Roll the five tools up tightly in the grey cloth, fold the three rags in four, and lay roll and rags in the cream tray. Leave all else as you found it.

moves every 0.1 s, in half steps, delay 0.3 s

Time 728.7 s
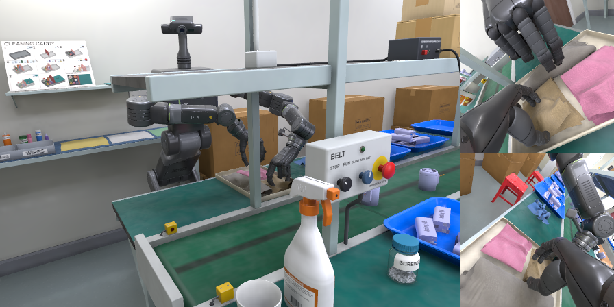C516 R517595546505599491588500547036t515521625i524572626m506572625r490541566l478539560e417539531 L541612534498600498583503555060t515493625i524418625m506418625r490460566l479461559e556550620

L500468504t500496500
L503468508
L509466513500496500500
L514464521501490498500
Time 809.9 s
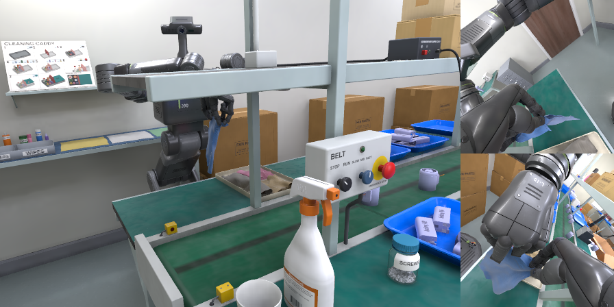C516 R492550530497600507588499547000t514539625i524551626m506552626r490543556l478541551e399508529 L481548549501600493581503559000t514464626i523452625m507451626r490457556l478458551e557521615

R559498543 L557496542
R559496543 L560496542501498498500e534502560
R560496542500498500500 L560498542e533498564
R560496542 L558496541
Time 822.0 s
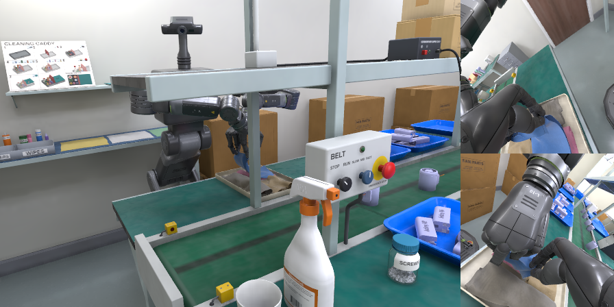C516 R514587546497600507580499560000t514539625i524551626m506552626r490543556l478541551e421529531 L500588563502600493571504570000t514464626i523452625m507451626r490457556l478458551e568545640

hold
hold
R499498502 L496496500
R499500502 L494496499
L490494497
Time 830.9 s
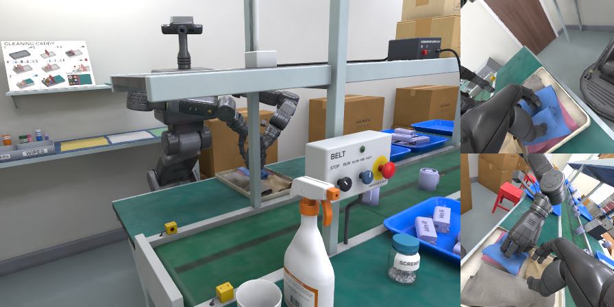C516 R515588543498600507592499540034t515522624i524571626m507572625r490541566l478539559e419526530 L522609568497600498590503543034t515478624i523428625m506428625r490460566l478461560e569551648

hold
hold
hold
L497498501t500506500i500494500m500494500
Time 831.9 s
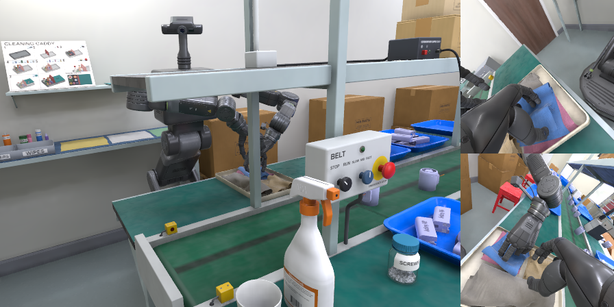C516 R515588543498600507592499540034t515522624i524571626m507572625r490541566l478539559e419526530 L522612567498600499590502543060t515492624i523417625m506417625r490460566l478461560e569552648

L496498500t500494501
L496498500t500498500i500501500m500501500
L496498500t501493500i500506500m500505500r500500498l501500499
L496498500t501487500i500509500m500508500r500500497l501500497
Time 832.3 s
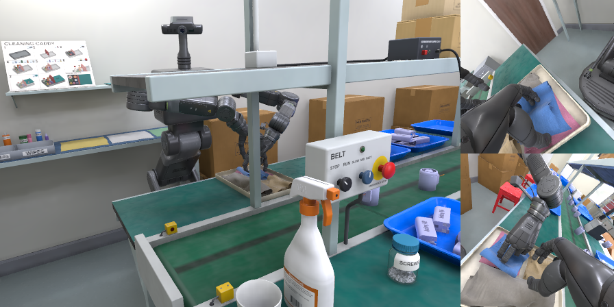C516 R515588543498600507592499540034t515522624i524571626m507572625r490541566l478539559e419526530 L521612567498600499590502543065t515494624i523415625m506415625r490460566l478461560e569552648

hold
Li500506500m500506500r500500497l501500497
Li500505500m500505500r500500497l501500498
Li500504500m500505500l500500498
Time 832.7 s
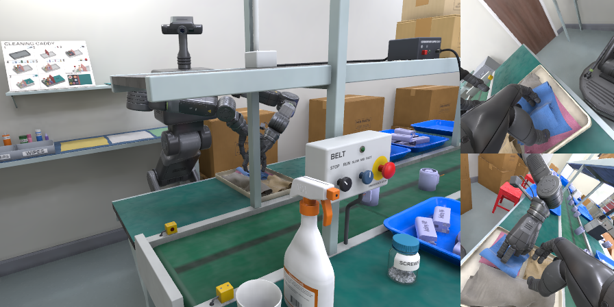C516 R515588543498600507592499540034t515522624i524571626m507572625r490541566l478539559e419526530 L521612567498600499590502543049t516485625i523421625m506421625r490460564l479461558e568552647

Li500504500m500504500r500499498l500499498
Lm500503500
Li500502500m500502500r500499500l500500501
Lt499499500i500502500m500502500r500500502
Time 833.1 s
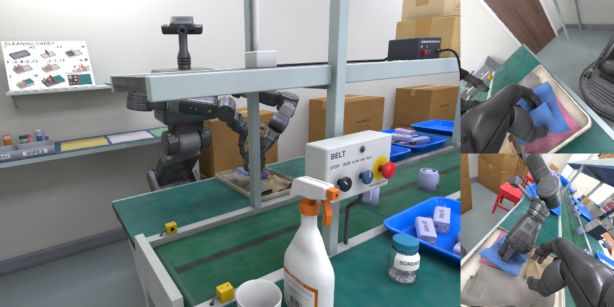C516 R515588543498600507592499540034t515522624i524571626m507572625r490541566l478539559e419526530 L521612567498600499590502543038t516480625i523427625m506427625r490460561l479461555e568552647

Ll500500502
Lr499500502l500500502
Li500501500m500501500r499500502
hold
L496496498499500502500i500501500l501500501
Lt500499500m500501500r500500501
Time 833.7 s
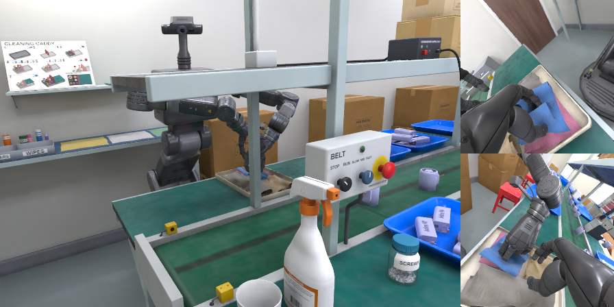C516 R515588543498600507592499540034t515522624i524571626m507572625r490541566l478539559e419526530 L521612567498600499590502543034t515480625i523431625m506431625r490459563l478460557e568552647

L497496501498500504500
Li500501500
L497498501499500502500
L496498500499500502500t500499500
Lm500501500l500501501
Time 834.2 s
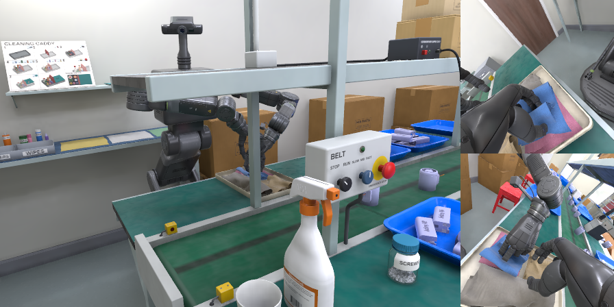C516 R515588543498600507592499540034t515522624i524571626m507572625r490541566l478539559e419526530 L521611567496600498590504543032t515479625i523432625m506431625r490459564l479460558e568552648

hold
Li500501500r500500501
hold
hold
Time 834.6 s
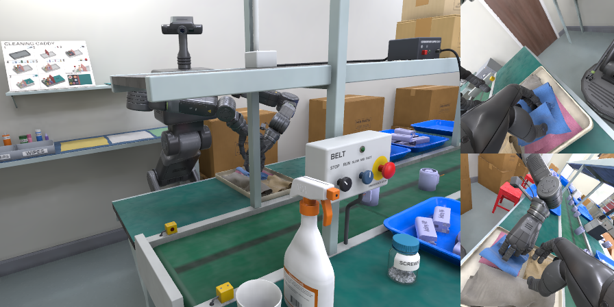C516 R515588543498600507592499540034t515522624i524571626m507572625r490541566l478539559e419526530 L520611567495600498590505543030t515478625i523433625m506432625r490459565l479461559e568552648

L502496501
L504496502t500502500i501496501m500497501
L505496503t500506500i501490501m500491501r500500501
L504498505t500508500i500487500m500487500l500500501
L503498504t500507500
hold
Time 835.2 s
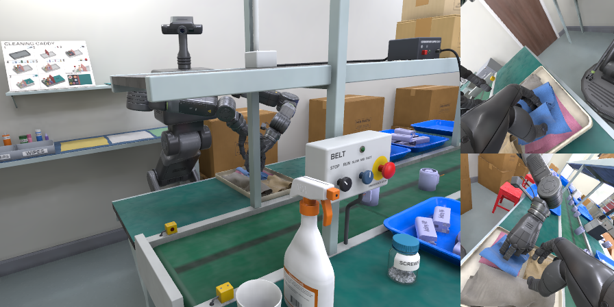C516 R515588543498600507592499540034t515522624i524571626m507572625r490541566l478539559e419526530 L521611567495600497590505543036t515480625i524429626m506429626r490459565l479461559e569552648

Li500498500
hold
hold
hold
hold
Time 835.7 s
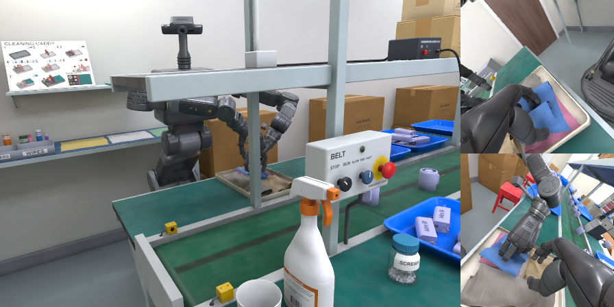C516 R515588543498600507592499540034t515522624i524571626m507572625r490541566l478539559e419526530 L522611567495600498590505543053t515487625i524419626m506419625r490459566l478461560e569552649

L497486501
L496476498
L496470498
L496472498
L496480498
hold
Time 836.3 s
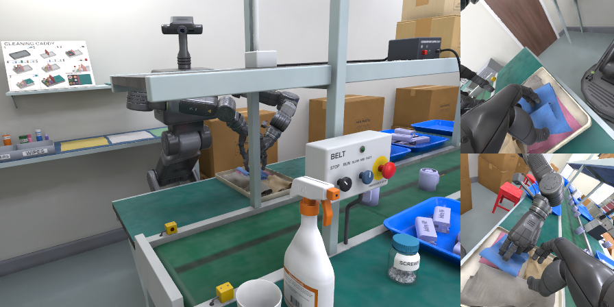C516 R515588543498600507592499540034t515522624i524571626m507572625r490541566l478539559e419526530 L521608567495600498590505543053t515487625i524419626m506419625r490459566l478461560e569551649

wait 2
L498498499t500496500i500503500m500502501
L497498496t500491500i500508500m500508501
L495496493t500498500i500501500m500502500
L494496490t500493499i500503499m500503499r500500499l501500499
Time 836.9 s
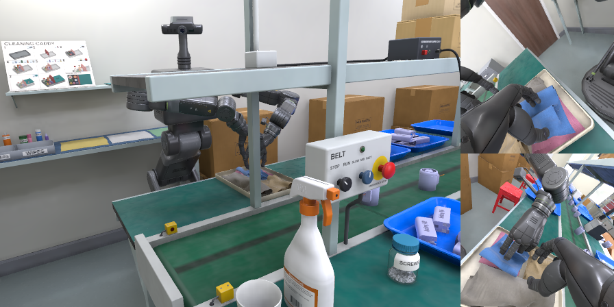C516 R515588543498600507592499540034t515522624i524571626m507572625r490541566l478539559e419526530 L521606567495600498590505543053t515487625i524419626m506419625r490459566l478461560e569550648

L495496488t500498500i500504500m500503500r500501500l501500500
L495498488t500496500m500505500
L494498490t500497500i500505500m500505500r500500501
Ri500501500 L495496493t500496499i500502499m500502499
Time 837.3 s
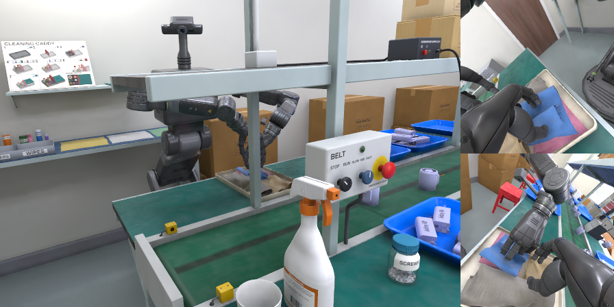C516 R515588543498600507592499540034t515522624i524571626m507572625r490541566l478539559e419526530 L521605565495600498590505543041t515480624i524424625m506424625r490460566l479461559e569551646

Lt501490498i500505499m500505499r500499498l500499498
Ri501504500 L497496496t500499500i500501500m500501500r500500499l500499500
Lt500495500i500503500m500503500r500500499l500500499
Ri501505500 Lt499504501i500499501m500499501r500500501l500500501
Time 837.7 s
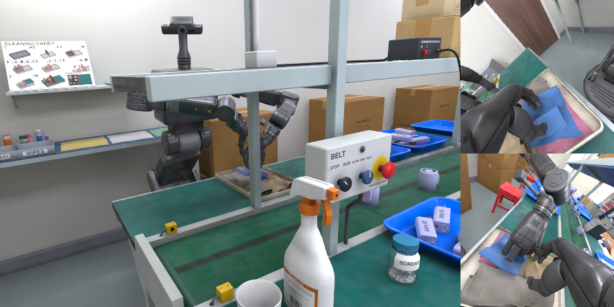C516 R515588543498600507592499540033t515522624i523568625m507572625r490541566l478539559e419526530 L520606563495600497590506543031t515476624i524430625m506429625r490460566l479461560e568551645

Lr500500501
Ri502506501 Li500498500m500499500l500500501
Ri502507501
Ri502507501 L496498498
Ri502507501 L496502498
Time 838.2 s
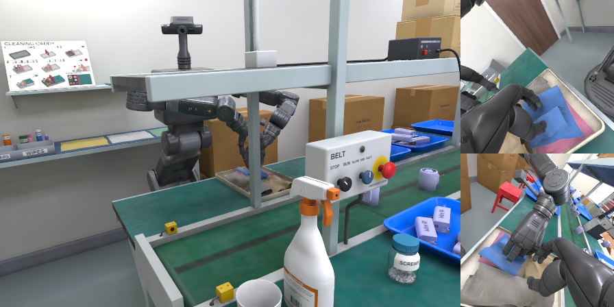C516 R515588542498600507592499539033t515522624i523568625m507572625r490541566l478539559e418526530 L520606563495600497590506543029t515475624i524431626m506430626r490460566l479461559e568551646

L496508498l501501500
Ri502507501 L497512501
Ri502507500 L496516500
L496518498
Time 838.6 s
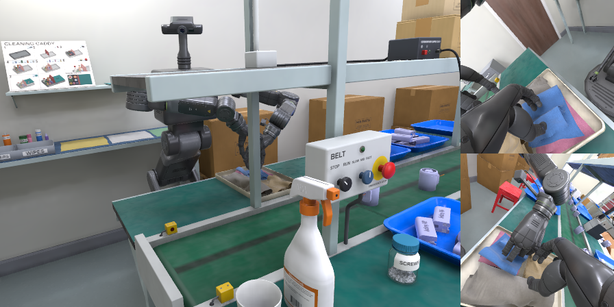C516 R515588542498600507592499539034t515522624i523570625m507572625r490541566l478539559e418526530 L520606563495600496590506543030t515476624i524430625m506430625r490460566l479461560e568551646

L496516498
Ri501503500 L497512501
L497506501l500499500
Ri500501501
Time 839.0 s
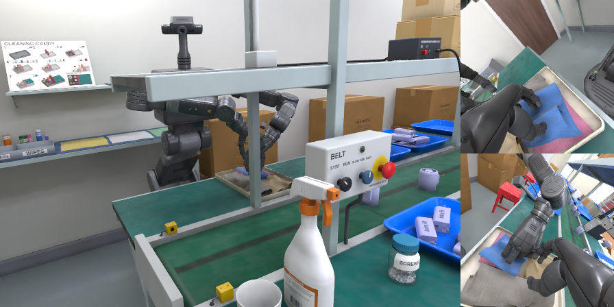C516 R515588543498600507592499540036t515522624i524573625m507572625r490541566l478539559e419526530 L520610563495600497590506543031t515476624i524430625m506430625r490460566l479462560e567553645

Ri500500501
Ri500499501 L497498501
Ri500499500
Ri499498500 Lt500503500i500497500m500497500
L501498503t500509500i500491500m500491500
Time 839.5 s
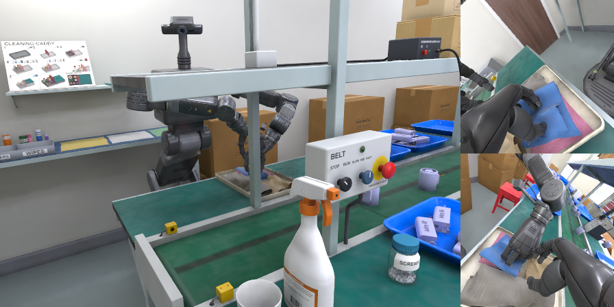C516 R515588543498600507592499540036t515522624i525574626m507572625r490541566l478539559e419526530 L520611563495600498590506543030t515476624i524430625m506430625r490460566l479461560e567553645

Ri499498500 L503498504t500509500i500491500m500491500
Ri500499499 L504498505t500507500
L503498504
L504498502
L504498502
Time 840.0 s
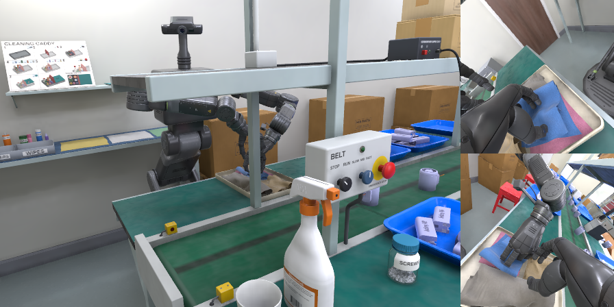C516 R515588543498600507592499540035t515522624i524572626m507572625r490541566l478539559e419526530 L521611563495600497590505543046t515484624i524422625m506422625r490460566l479461560e567553645

L504498505
L504498505
hold
hold
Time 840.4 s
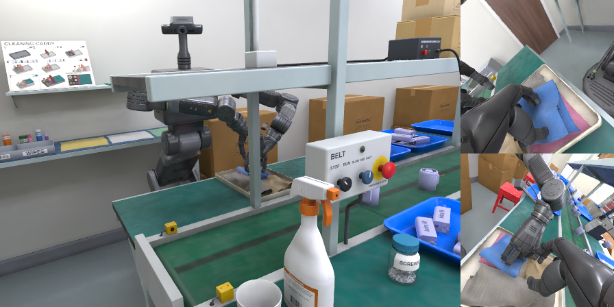C516 R515588543498600507592499540035t515522624i524572625m507572625r490541566l478539559e419526530 L522611564495600497590505543049t515485624i524421625m506421625r490460566l479461560e567553646

hold
L497486501e503490499
L497474501e505484498
L499456502e507478499
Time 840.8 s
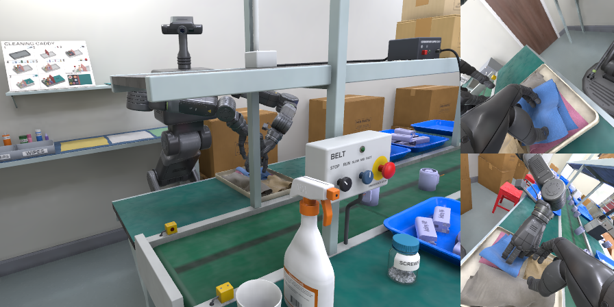C516 R515588543498600507592499540035t515522624i524572625m507572625r490541566l478539559e419526530 L522611564495600498590505543049t515485624i524421625m506421625r490460566l479461560e568553646

L500448504e508478502
L505442507e510476507
L510444512e510476512
L513446518
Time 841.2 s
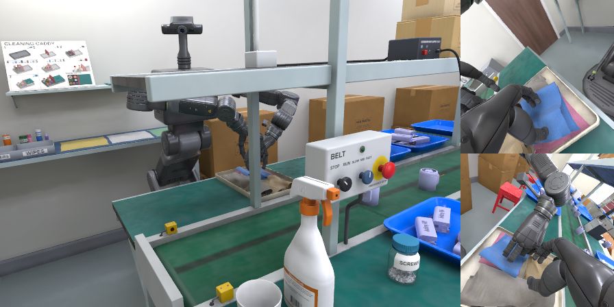C516 R515588543498600507592499540035t515522624i524572625m507572625r490541566l478539559e419526530 L523604564495600498590505543050t515485624i524421625m506421625r490460566l479461560e569549647

L517448520
L516450522
L519448521
L516450522
